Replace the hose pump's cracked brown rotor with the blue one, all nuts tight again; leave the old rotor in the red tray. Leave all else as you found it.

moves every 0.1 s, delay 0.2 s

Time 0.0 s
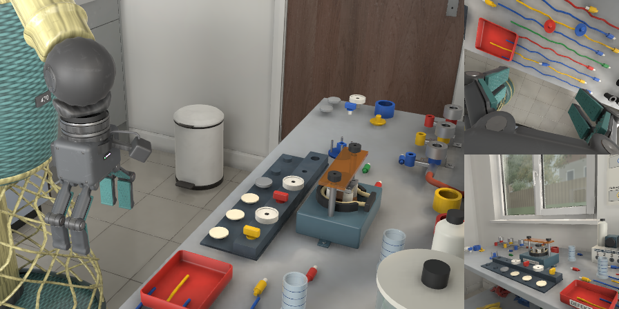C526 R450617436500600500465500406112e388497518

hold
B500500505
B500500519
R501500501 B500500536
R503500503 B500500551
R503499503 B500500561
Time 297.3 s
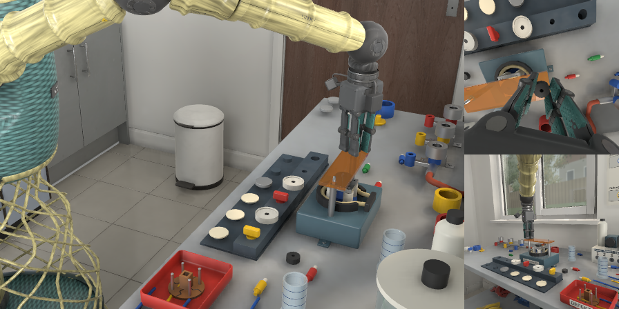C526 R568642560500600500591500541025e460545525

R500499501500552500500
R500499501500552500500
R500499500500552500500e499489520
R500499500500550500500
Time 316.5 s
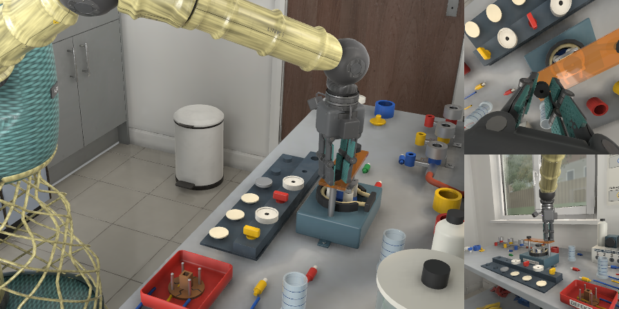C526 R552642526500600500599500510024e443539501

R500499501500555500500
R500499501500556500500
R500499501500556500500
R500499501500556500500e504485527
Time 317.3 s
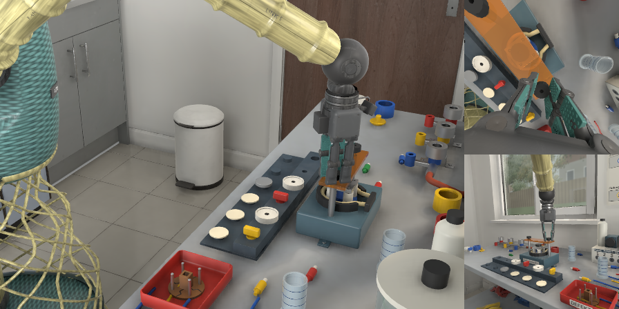C526 R552642526500600500500500400024e446526524

R500498501500556500500
R500498501500555500500
R500498501500555500500
R500498501500556500500
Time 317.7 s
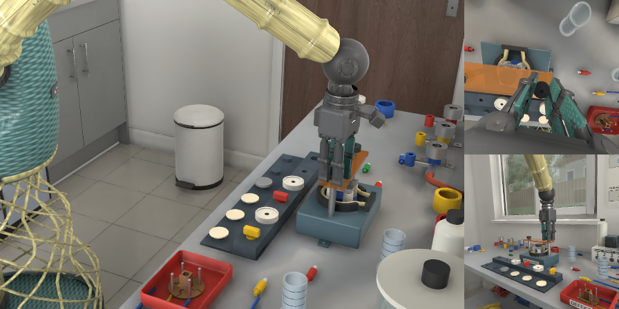C526 R552642526500600500426500433024e449523538

R500498501500556499500
R500498501500555499500e506500532
R500498501500555500500
R500498501500555500500
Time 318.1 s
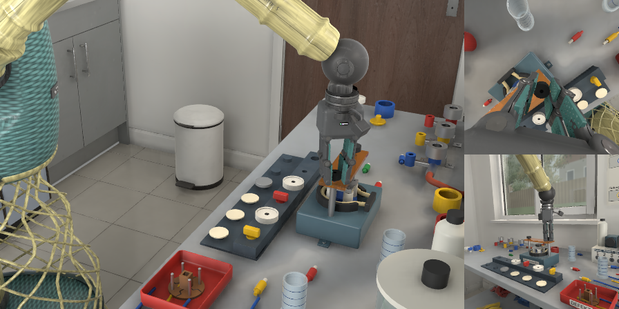C526 R551642526500600500400500510024e452522553

R500498501500555499500
R500498501500556500500
R500498501500554500500
R500498501500545500500
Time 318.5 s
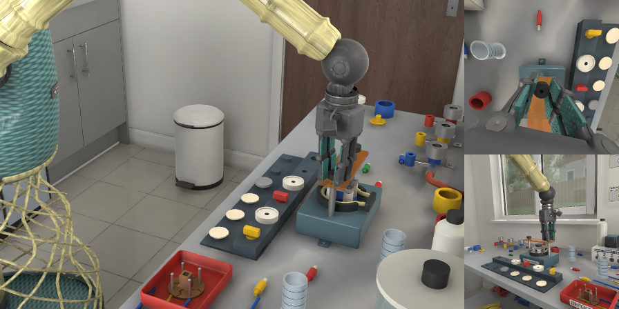C526 R551642526500600500440500580024e455525568

R500498501500532500500
R500498501500517500500
hold
hold
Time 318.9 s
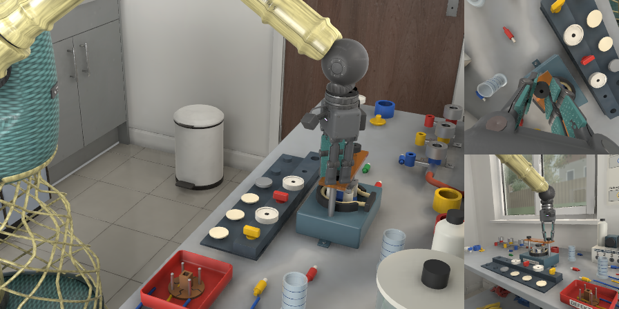C526 R551642526500600500485500599024e457528576

R500499501500500500500
hold
hold
hold
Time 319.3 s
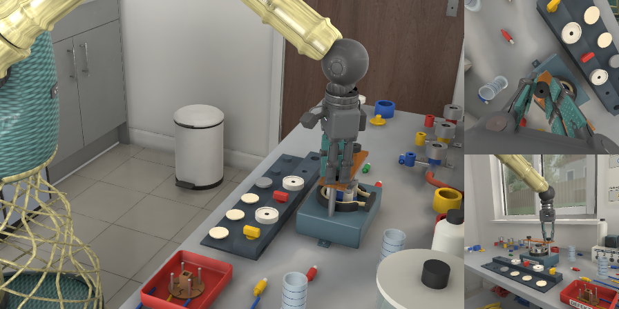C526 R551642526500600500488500599024e458529577

R500499501500487500512
R500498501500473500500
R500498500500459500500
R499500499500449500500
R499501500500445500500
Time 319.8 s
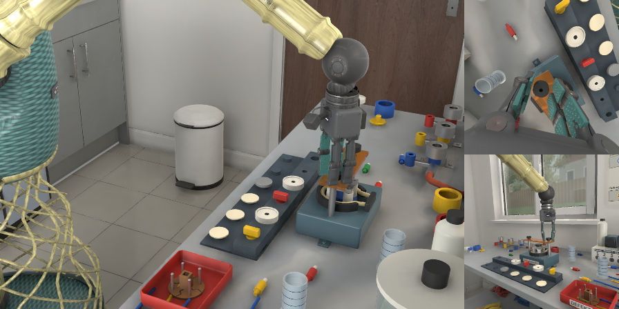C526 R552641526500600500462500593036e456526571

R500500501500445500500
R500499501500445500500
R500499500500445500500
R500500500500444500500e491497462
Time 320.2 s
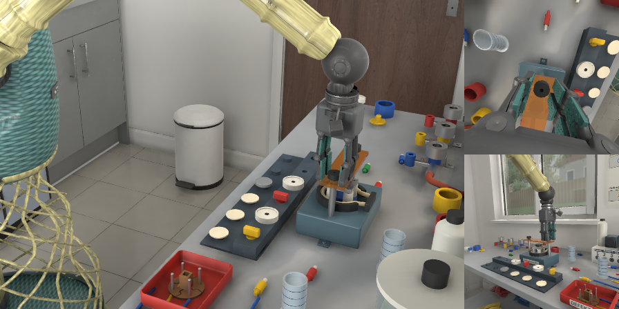C526 R552642526500600500406500535036e453523558

R500500500500444500500
R499499500500444500500
R500499501500445500500
R500500501500445500500
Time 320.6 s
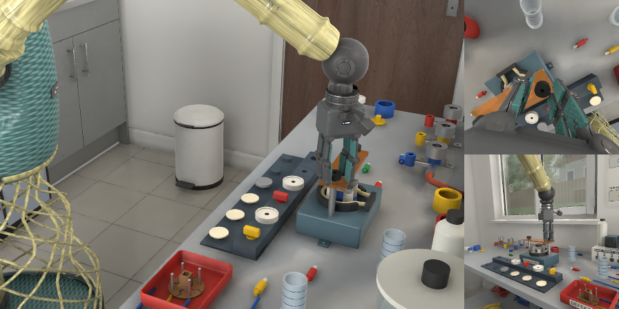C526 R552642526500600500411500454036e449522542

R500501500500445500500e493508463
R499500500500445500500
R499500500500445500500
R500500501500445500500
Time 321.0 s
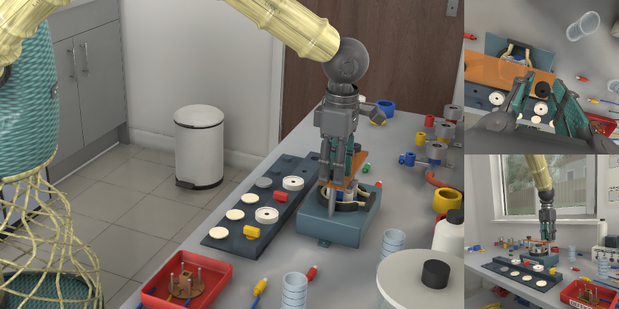C526 R552642526500600500464500407036e447524531

R500500501500444500500
R500499500500445500500e495515469
R500500500500445500500
R500500501500445500500
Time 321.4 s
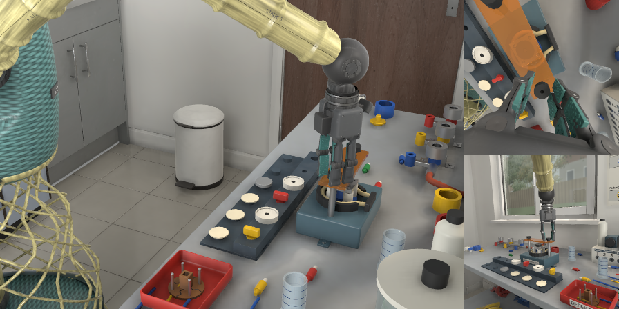C526 R552642526500600500545500411036e445529517

R500500501500444500500
R500499501500444500500e497518475
R499500501500444500500
R500501500500445500500
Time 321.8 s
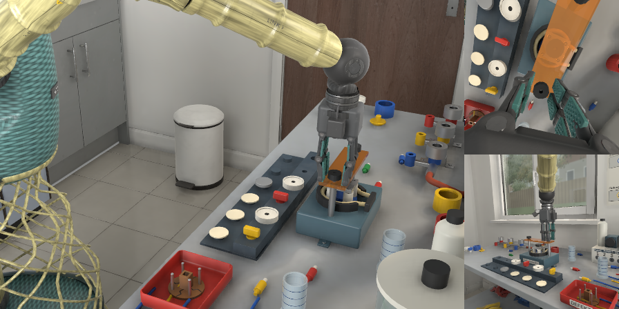C526 R552641526500600500599500484036e443538503

R500501501500445500500
R500500502500444500500e498519482
R499499501500446500500
R500500500500456500500
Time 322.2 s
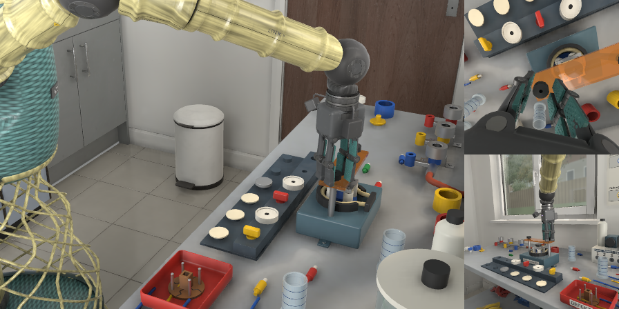C526 R552642527500600500585500553036e443543497

R500499501500470500481
R500499502500494500500
R499500500500518500500
R500500502500539499500e500491507
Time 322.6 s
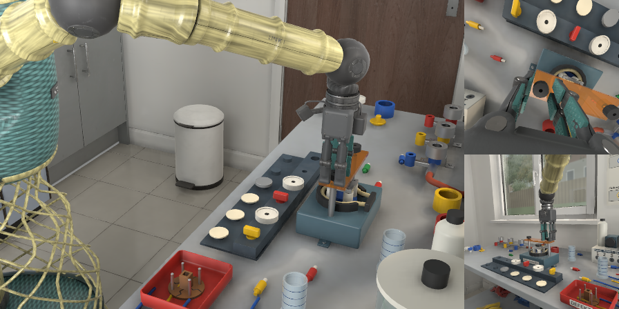C526 R552642526499600500534501594026e442548492

R500500502500551499500
R500500502501555500500
R500500502501557500500
R500500502500557500500
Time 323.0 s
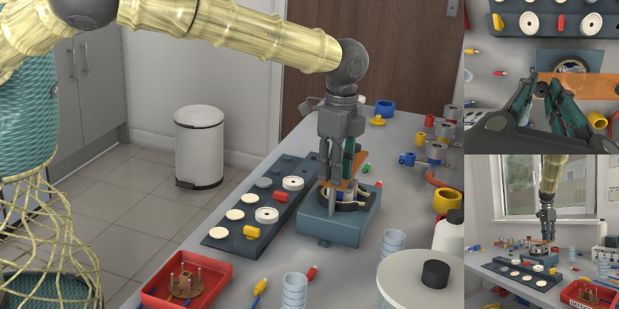C526 R552642526500600500580500560024e442543497

R500499502500556500500e502484519
R500499502500557500500
R500499502500557500500
R500499502500557500500
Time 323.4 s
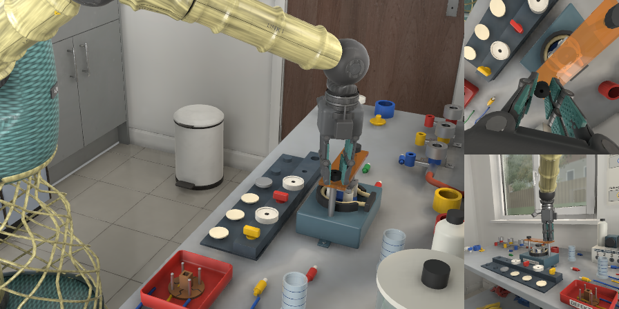C526 R552642526500600500598500480024e443536505

R500499502500556500500e504485525
R500499502500556500500
R500499502500556500500
R500499502500556500500
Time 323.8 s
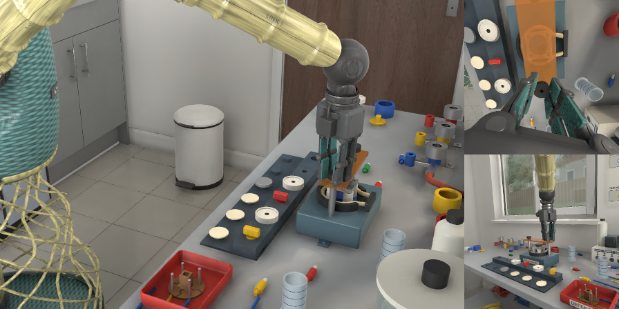C526 R552642526500600500560500420024e444531514

R500499502500557500500
R500499501500557500500e505490533
R500499501500556500500
R500499501500556500500
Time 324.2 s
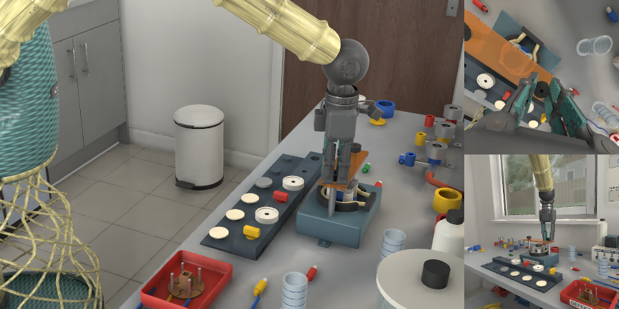C526 R552642526500600500480500402024e447525527

R500499501500556500500
R500499501500555500500
R500499501500556500500e507498535
R500499501500556500500
